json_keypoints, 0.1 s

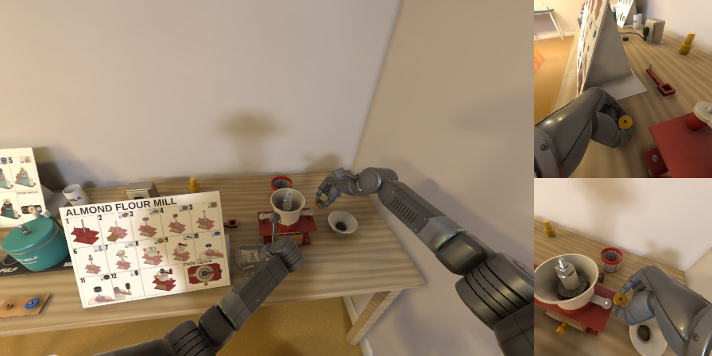R 641 -28 158, -14 40 -91, 94 35 0, 12, tips 16 28 124, 16 65 126, 6 45 63, -10 43 56, -22 42 51. L 481 186 18, 51 19 -84, 36 -93 0, 14, tips 15 -26 125, 15 -66 126, 6 -43 74, -10 -40 66, -21 -39 60. Base. Camera 81 20 693, 75 19 -63, 24 -97 0
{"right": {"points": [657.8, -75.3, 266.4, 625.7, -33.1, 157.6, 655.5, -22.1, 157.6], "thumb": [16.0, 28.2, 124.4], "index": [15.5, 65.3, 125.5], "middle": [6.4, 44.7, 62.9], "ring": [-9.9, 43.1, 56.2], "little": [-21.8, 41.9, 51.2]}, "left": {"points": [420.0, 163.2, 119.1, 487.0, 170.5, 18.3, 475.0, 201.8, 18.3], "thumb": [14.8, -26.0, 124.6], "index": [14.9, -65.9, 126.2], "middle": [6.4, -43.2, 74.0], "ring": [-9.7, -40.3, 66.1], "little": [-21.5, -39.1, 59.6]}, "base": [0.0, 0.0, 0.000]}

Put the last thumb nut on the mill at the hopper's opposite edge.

{"right": {"points": [657.8, -75.3, 266.6, 631.2, -31.1, 157.7, 650.0, -24.2, 157.8], "thumb": [17.2, 40.3, 121.4], "index": [17.0, 54.3, 122.4], "middle": [6.4, 44.2, 63.2], "ring": [-10.0, 43.0, 55.8], "little": [-21.4, 41.9, 51.3]}, "left": {"points": [420.1, 163.1, 119.0, 484.6, 176.7, 18.2, 477.5, 195.4, 18.2], "thumb": [15.8, -34.0, 122.6], "index": [16.9, -55.9, 123.2], "middle": [6.4, -43.2, 71.1], "ring": [-9.7, -40.3, 63.1], "little": [-21.5, -39.1, 57.6]}}
